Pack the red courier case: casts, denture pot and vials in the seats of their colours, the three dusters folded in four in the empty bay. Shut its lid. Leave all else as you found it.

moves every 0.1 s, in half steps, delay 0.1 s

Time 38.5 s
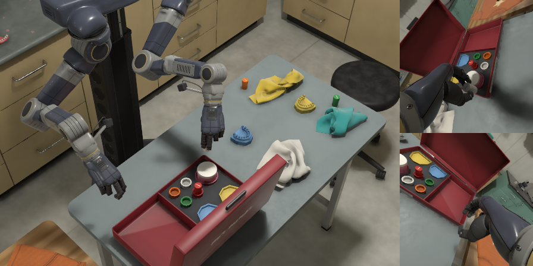C547 R436843506500600500575500434038t515520624i524574625m506573625r490540566l478539560e368828571 L507849560499600500502500600019t516470624i524436626m506436625r490457556l478458551e455824630

L462500447498510499500e500482487
L464502451500510500500t501492498m500503499
L465504453t501491497i499506498
L466510456497502501500t501490497i498507498m500504499
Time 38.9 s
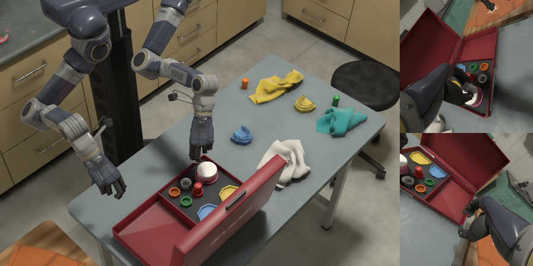C547 R436842506501600500575500434038t515520624i524574625m506573625r490540566l478539560e368828571 L499850548500600500510500600019t516470624i524436626m506436625r490457556l478458551e455821627

L470516462
L475522469
L484528478
L493536492t501494498i500505498m500502499
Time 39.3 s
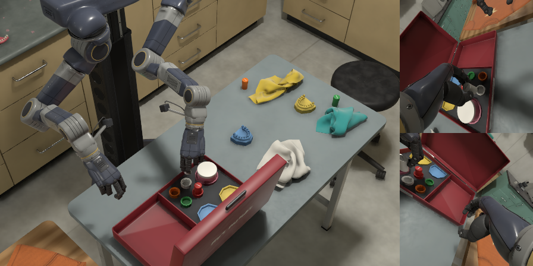C547 R436843506501600500575500434038t515520624i524574625m506573625r490540566l478539560e368828571 L492854539499600500511500599019t516470624i523436625m506436625r490457556l478458551e456819626

L499538502i500505499e502508505
L500532504
L498522504i499504499
hold
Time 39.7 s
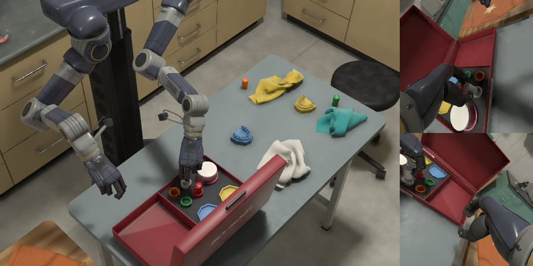C547 R436842506500600500575500434038t515520624i524574625m506573625r490540566l478539560e368828571 L491862537499600500511500599019t516470624i524436626m506436625r490457556l478458551e456821627

L501500503
L501498503
hold
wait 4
L500502504
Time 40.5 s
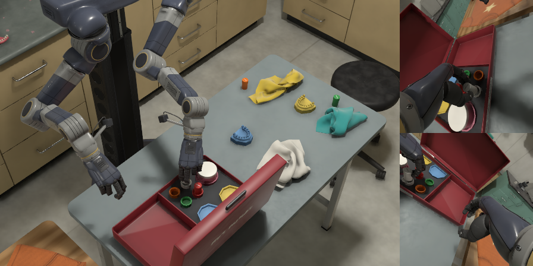C547 R436843506501600500575500434038t515520624i524574625m506573625r490540566l478539560e368828571 L491863537499600499511501599019t516470624i524436625m506436624r490457556l478458551e456822628

L500506504
L500510504
L498512504
L498514504
